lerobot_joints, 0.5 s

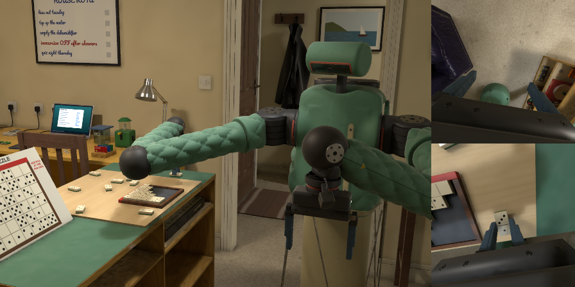R joints 79 39 100 133 98 94 -88, -28 -712 73, 0 0 -100, -100 -8 0, 26. L joints 78 21 -58 84 74 -116 55, 873 54 242, 0 0 -100, 0 -100 0, 110. Torso joints 562. Base. Camera 1747 163 652, -91 -35 -22, -36 93 1
{"right_j1.pos": 78.5, "right_j2.pos": 39.5, "right_j3.pos": 100.0, "right_j4.pos": 133.4, "right_j5.pos": 98.4, "right_j6.pos": 94.4, "right_j7.pos": -87.8, "right_grip.pos": 24, "left_j1.pos": 78.0, "left_j2.pos": 21.5, "left_j3.pos": -57.6, "left_j4.pos": 83.8, "left_j5.pos": 74.1, "left_j6.pos": -115.6, "left_j7.pos": 55.5, "left_grip.pos": 100, "t1.pos": 562.1, "forward.pos": 0.0, "left.pos": 0.0, "turn_left.pos": 0.0}

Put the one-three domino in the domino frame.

{"right_j1.pos": 83.8, "right_j2.pos": 30.5, "right_j3.pos": 97.2, "right_j4.pos": 132.6, "right_j5.pos": 96.8, "right_j6.pos": 91.1, "right_j7.pos": -27.0, "right_grip.pos": 16, "left_j1.pos": 77.9, "left_j2.pos": 21.5, "left_j3.pos": -57.6, "left_j4.pos": 84.0, "left_j5.pos": 74.1, "left_j6.pos": -115.6, "left_j7.pos": 55.6, "left_grip.pos": 100, "t1.pos": 562.3, "forward.pos": 0.0, "left.pos": 0.0, "turn_left.pos": 0.0}
